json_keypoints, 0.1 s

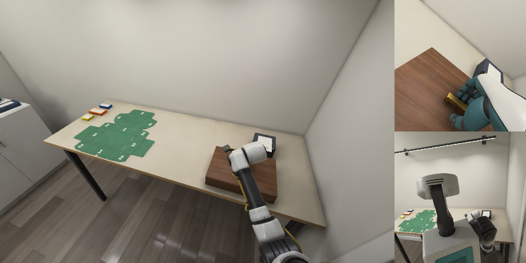R 512 -358 80, 0 3 -100, 87 -50 -2, 35, tips 15 22 124, 21 72 125, 4 72 125, -12 70 121, -27 70 109. Base. Camera 75 -25 706, 75 -19 -63, -25 -97 0
{"arm": {"points": [512.1, -361.6, 200.1, 487.9, -344.5, 80.7, 535.2, -371.6, 79.7], "thumb": [15.3, 22.1, 124.1], "index": [20.7, 71.7, 124.9], "middle": [4.5, 71.6, 124.7], "ring": [-12.3, 70.2, 121.5], "little": [-27.2, 70.1, 109.3]}, "base": [0.0, 0.0, 0.000]}

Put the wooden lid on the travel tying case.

{"arm": {"points": [512.2, -361.5, 201.4, 487.7, -344.2, 81.9, 535.4, -371.5, 80.9], "thumb": [15.2, 21.5, 123.9], "index": [20.7, 72.0, 124.9], "middle": [3.7, 72.0, 124.7], "ring": [-12.2, 71.7, 121.4], "little": [-27.2, 73.6, 109.4]}, "base": [0.2, 0.1, 0.000]}
